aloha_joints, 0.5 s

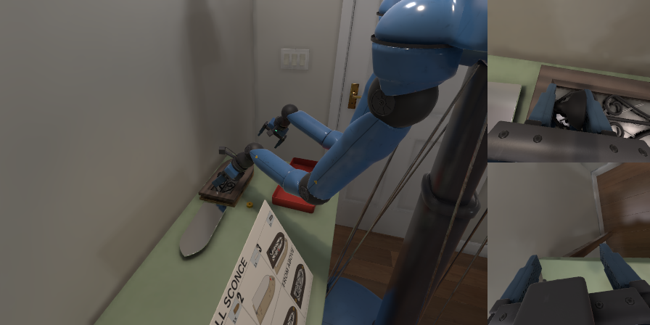R joints 26 6 99 -1 -69 67, 550 -449 91, 52 -27 -81, -84 -2 -54, 94. L joints -36 23 68 -33 -58 -135, 641 -62 75, 71 5 -70, 3 -100 -5, 40. Torso joints 735. Base. Camera 145 800 766, 34 -78 -53, -92 -38 -4
[-0.623, 0.406, 1.191, -0.569, -1.015, -2.354, 0.42, 0.456, 0.110, 1.732, -0.010, -1.212, 1.177, 1.00, 0.735, 0.000, 0.000, 0.000]

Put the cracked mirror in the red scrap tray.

[-0.625, 0.400, 1.256, -0.552, -1.065, -2.389, 0.32, 0.456, 0.108, 1.736, -0.011, -1.214, 1.177, 1.00, 0.735, 0.000, 0.000, 0.000]
